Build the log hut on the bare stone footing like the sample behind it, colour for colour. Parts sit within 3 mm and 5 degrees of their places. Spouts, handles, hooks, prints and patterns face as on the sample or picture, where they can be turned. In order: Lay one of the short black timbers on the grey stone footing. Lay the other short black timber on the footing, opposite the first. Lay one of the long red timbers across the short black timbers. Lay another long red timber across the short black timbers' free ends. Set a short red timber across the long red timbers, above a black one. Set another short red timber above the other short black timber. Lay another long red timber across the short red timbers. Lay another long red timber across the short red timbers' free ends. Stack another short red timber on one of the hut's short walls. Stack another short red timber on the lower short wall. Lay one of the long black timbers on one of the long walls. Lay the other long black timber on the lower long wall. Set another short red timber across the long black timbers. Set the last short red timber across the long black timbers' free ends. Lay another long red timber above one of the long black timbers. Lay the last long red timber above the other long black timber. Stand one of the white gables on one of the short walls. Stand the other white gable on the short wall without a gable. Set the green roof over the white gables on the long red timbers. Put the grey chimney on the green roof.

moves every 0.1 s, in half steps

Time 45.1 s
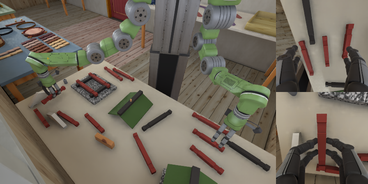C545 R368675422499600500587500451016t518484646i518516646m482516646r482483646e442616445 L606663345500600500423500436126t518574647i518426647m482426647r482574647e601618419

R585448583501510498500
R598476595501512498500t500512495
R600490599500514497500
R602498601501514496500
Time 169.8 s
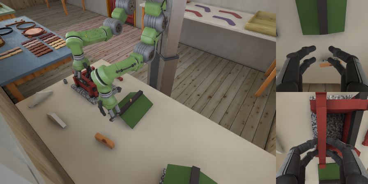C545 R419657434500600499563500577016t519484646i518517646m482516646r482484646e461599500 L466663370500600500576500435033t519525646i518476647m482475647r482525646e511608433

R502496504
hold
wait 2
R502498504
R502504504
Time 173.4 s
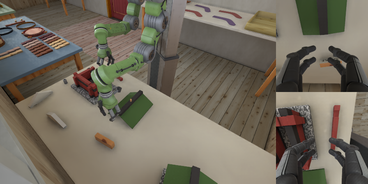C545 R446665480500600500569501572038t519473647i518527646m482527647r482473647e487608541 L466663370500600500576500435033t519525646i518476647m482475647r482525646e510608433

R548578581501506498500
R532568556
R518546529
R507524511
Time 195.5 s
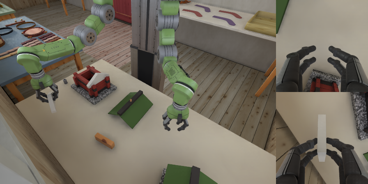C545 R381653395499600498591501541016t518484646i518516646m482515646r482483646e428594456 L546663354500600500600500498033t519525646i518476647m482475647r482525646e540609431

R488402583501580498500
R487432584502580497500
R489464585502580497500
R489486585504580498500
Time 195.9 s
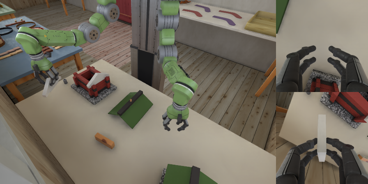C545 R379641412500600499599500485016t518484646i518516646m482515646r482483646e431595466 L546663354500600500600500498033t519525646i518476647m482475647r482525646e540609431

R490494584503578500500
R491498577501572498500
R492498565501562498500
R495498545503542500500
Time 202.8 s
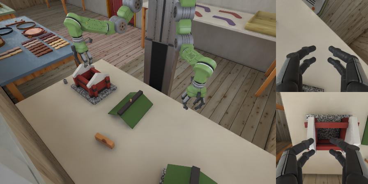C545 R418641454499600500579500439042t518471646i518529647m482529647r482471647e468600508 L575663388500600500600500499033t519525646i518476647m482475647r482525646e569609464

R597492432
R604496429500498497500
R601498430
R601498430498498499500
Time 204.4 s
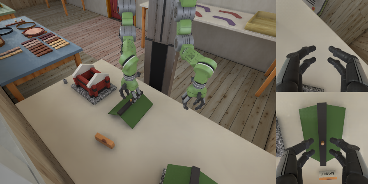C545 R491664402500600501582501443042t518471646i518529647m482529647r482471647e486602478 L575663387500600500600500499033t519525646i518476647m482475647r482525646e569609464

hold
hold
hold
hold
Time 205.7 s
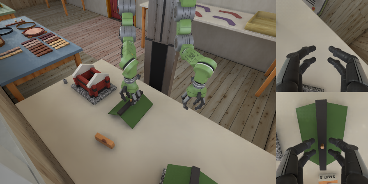C545 R491670402500600501582500443035t518475647i518525647m482524647r482475647e486603479 L575663387500600500600500499033t519525646i518476647m482475647r482525646e569609464

R500528503t500506500i500495500m500494500r500505500
R499514504t500506500i500495500m500494500r500505500
R499504504t500506500i500495500m500494500r500505500
Rt500506500i500495500m500497500r500505500
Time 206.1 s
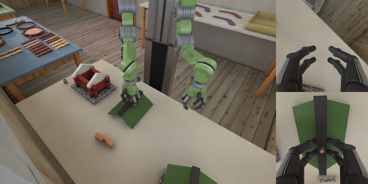C545 R491673402500600500582500443023t518480647i518520647m482519647r482480647e486603479 L575663387500600500600500499033t519525646i518476647m482475647r482525646e569609464

Rt500501499i500495500m500499499r500502500
Rt500505498i500494498m500492497r500506498
Rt500512495i500484494m500481493r500516494
R499492502t500520492i500475488m500472488r500525489
R499482502t500521491i500473487m500471486r500527487
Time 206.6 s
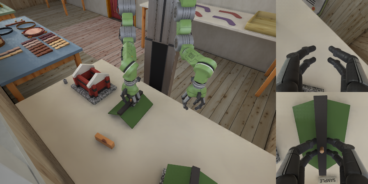C545 R491673402500600501582500443020t518482647i518518646m482517647r482482646e486603479 L575663387500600500600500499033t519525646i518476647m482475647r482525646e569609464

R499458502r500527487
R499436504
R495414506497496500500
R487404510500492500500
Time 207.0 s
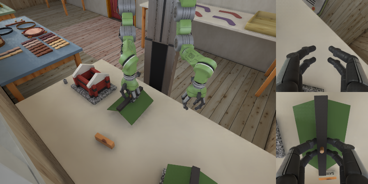C545 R491662402500600500583500444019t518482646i518518646m482517646r482482646e486603480 L575663387500600500600500499033t519525646i518476647m482475647r482525646e569609464

R471400520500482500500
R451400533500470500500e482478516
R430402549502458501500e475472529
R417402560502450501500e471464533
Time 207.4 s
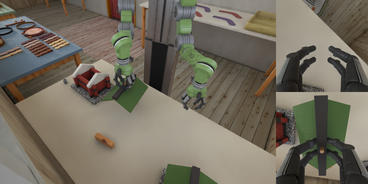C545 R482642408500600499592500461019t518482646i518518646m482517646r482482646e482599484 L575663387500600500600500499033t519525646i518476647m482475647r482525646e569608464

R411406565502446501500e472456539
R408410565502444501500e472442542
R408430565502442501500e474438546
R405452565502442501500e479442549
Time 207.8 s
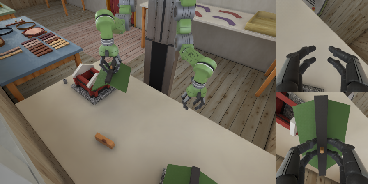C545 R463626421500600499600500500019t518482646i518518646m482517646r482482646e477588494 L575663388500600500600500499033t519525646i518476647m482475647r482525646e569608464

R408476565502444501500
R408492565502444501500
R407512567502442501500
R407528567502442501500
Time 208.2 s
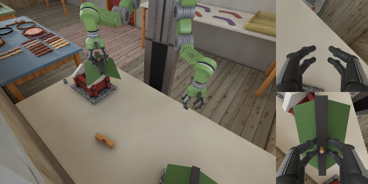C545 R444624435501600499592499539019t518482646i518518646m482517646r482482646e473583503 L575663387500600500600500499033t519525646i518476647m482475647r482525646e569608464

R409544563500444503500
R414554560500448503500
R429554551500456503500
R446546539500466503500
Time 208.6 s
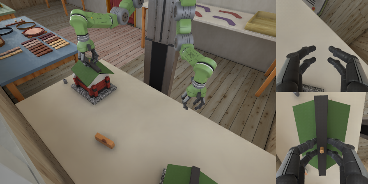C545 R427635446501600500571500570019t518482646i518518646m482517646r482482646e471586508 L575663388500600500600500499033t519525646i518476647m482475647r482525646e569608464

R467528525500480503500
R484512513500490500500
R495500506
hold
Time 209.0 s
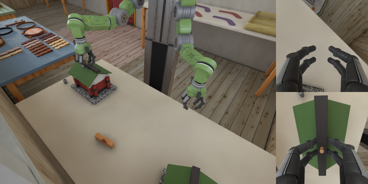C545 R422640450501600500564500577019t518482646i518518646m482517646r482482646e470587509 L575663387500600500600500499033t519525646i518476647m482475647r482525646e569608464

R502496501500500503500
hold
hold
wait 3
R503494502
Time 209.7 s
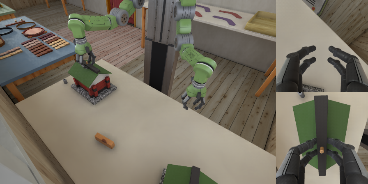C545 R422640450500600500564500577019t518482646i518518646m482517646r482482646e470588509 L575663387500600500600500499033t519525646i518476647m482475647r482525646e569608464

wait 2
R500496503
hold
R502498501
R503502502500498500500
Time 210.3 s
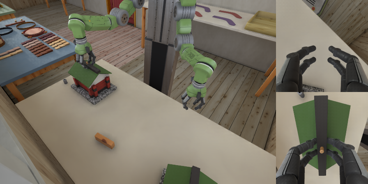C545 R422640450500600500564500577019t518482646i518518646m482517646r482482646e471588509 L575663387500600500600500499033t519525646i518476647m482475647r482525646e569608464

R503506502
R503508502
R502506501
R502506501
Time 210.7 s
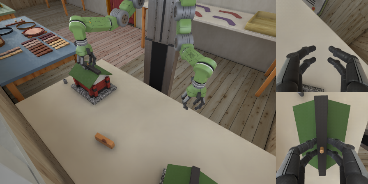C545 R423643450500600500563500578019t518482646i518518646m482517646r482482646e471589509 L575663387500600500600500499033t519525646i518476647m482475647r482525646e569608464

R502506501
R500506503
R500502503
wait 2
Rt500513495i500482492m500481493r500518493
Rt500503499i500495499m500495499r500505499
Rt500499500i500501500m500501500r500499500
R500498503t500499500i500501500m500501500r500499500
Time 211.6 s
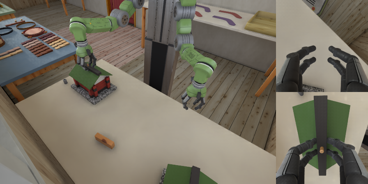C545 R423644450500600500563500578023t518480647i518519647m482519647r482480647e471589509 L575663388500600500600500499033t519525646i518476647m482475647r482525646e569608464

Rt500499500i500502500m500502500r500499500
Rt500498500i500502500m500502500r500498500
R500496503t500494500i500506500m500506500r500494500
R500494503i500505500
R499486502r500497500
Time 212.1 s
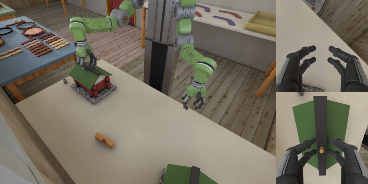C545 R423644450500600500563500578034t518474647i518525647m482525647r482475647e471589509 L575663387500600500600500499033t519525646i518476647m482475647r482525646e569608464

R497474500t500499500
R485448496500498500500
R469430494
R439434490498498499500
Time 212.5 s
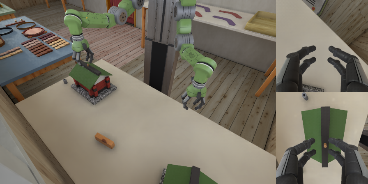C545 R418633448500600500562500578036t518474647i518525647m482526647r482474647e468585507 L575663388500600500600500499033t519525646i518476647m482475647r482525646e569608464

R413458487500496500500
R391494493500496500500
R382524504500496500500
R380552523500496500500
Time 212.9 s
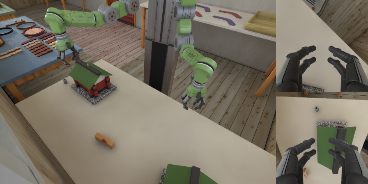C545 R399633447501600500560499580036t518474647i518525647m482526647r482474647e454580498 L575663387500600500600500499033t519525646i518476647m482475647r482525646e569608464

R385570536499496502500
R396578548498496503500
R412580553498496503500
R438582546
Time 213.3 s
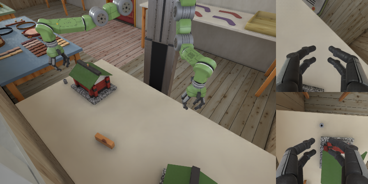C545 R375651457502600500558499582036t518474647i518525647m482526647r482474647e441583497 L575663388500600500600500499033t519525646i518476647m482475647r482525646e569608464

R462582531500498503500
R484582518
R497580508
R503572502498500503500
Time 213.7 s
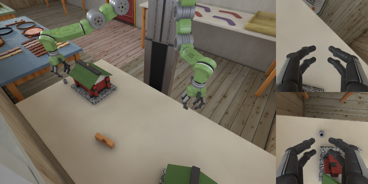C545 R371668460501600501557499582036t518474647i518525647m482526647r482474647e436587497 L575663388500600500600500499033t519525646i518476647m482475647r482525646e569608464

R504560501
R504538501
R503520502
hold
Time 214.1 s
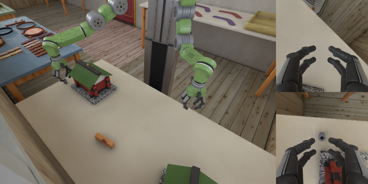C545 R371675460500600500557500582036t518474647i518525647m482526647r482474647e435589497 L575663388500600500600500499033t519525646i518476647m482475647r482525646e569608464

R503500502
hold
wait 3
R504496501
hold
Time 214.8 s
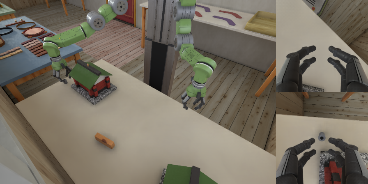C545 R371676460500600500557500582036t518474647i518525647m482526647r482474647e435589497 L575663388500600500600500499033t519525646i518476647m482475647r482525646e569608464

hold
hold
R502504501
R503516500
R504526501
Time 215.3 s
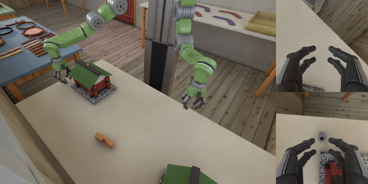C545 R371678459500600500557500582036t518474647i518525647m482526647r482474647e435589496 L575663388500600500600500499033t519525646i518476647m482475647r482525646e569608464

R503530502
R503524502
R502514501
hold
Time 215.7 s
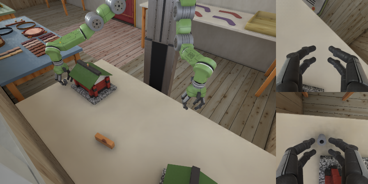C545 R371683459500600500557500582036t518474647i518525647m482526647r482474647e433590495 L575663388500600500600500499033t519525646i518476647m482475647r482525646e569608464

hold
R503496502
hold
Rt500504500i500497500m500496500r500503500
Rt500509500i500491500m500494500r500508500
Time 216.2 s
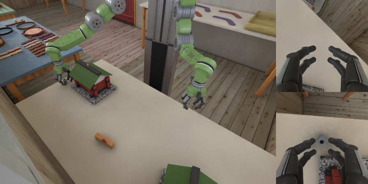C545 R371684460500600500557500582032t518476647i518524647m482524647r482476647e433590495 L575663388500600500600500499033t519525646i518476647m482475647r482525646e569608464

R503498502t500506500i500493500r500510500
Rt500506500i500495500m500494500r500505500
Rt500504500i500496500m500494500r500504500
Rt500505498i500494498m500494498r500505498
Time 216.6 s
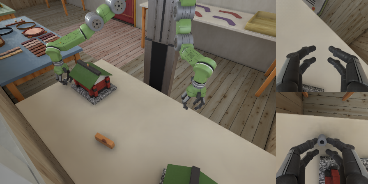C545 R371684460500600500557500582019t518483647i518518647m482517647r482484647e433590495 L575663388500600500600500499033t519525646i518476647m482475647r482525646e569608464

Rt500508496i500487495m500489495r500512495
R503492502t500511495i500482492m500486493r500515493
R502482501t500511496
R502464501t500512495i500483493m500493497
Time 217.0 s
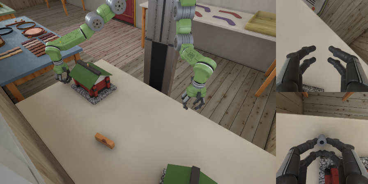C545 R371682460500600500557500582017t518484646i518516646m482507642r482494642e433590496 L575663388500600500600500499033t519525646i518476647m482475647r482525646e569608464

R502442501
R503422502
R504410501
R512404494
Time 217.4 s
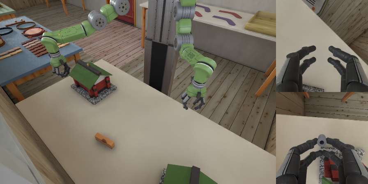C545 R372666459500600499557501582017t518484646i518516646m482507642r482494642e437589498 L575663388500600500600500499033t519525646i518476647m482475647r482525646e569608464

R521402486e515472497
R539404473501502498500
R558404459
R578404452501504498500
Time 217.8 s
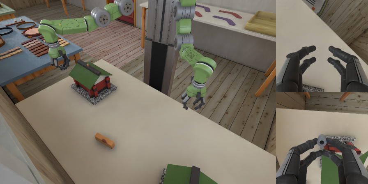C545 R379649454500600499558501582017t518484646i518516646m482507642r482494642e443584498 L575663388500600500600500499033t519525646i518476647m482475647r482525646e569608464

R591402449501504498500
R600412457501504498500
R604424465501504498500
R607448475501504498500
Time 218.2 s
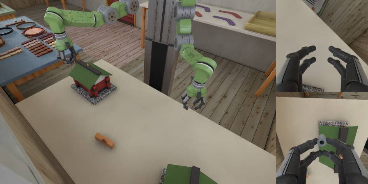C545 R401630444499600500561501580017t518484646i518516646m482507642r482494642e454580498 L575663387500600500600500499033t519525646i518476647m482475647r482525646e569608464

R608470483501504498500
R607488493501504496500
R601496501501504496500
R585502509
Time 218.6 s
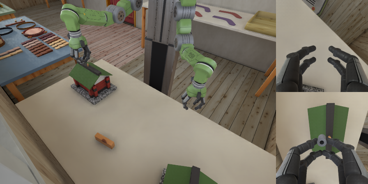C545 R422628443500600500563500578017t518484646i518516646m482507642r482494642e466582502 L575663387500600500600500499033t519525646i518476647m482475647r482525646e569608464

R565508511501502498500
R539508508
R519504505
hold
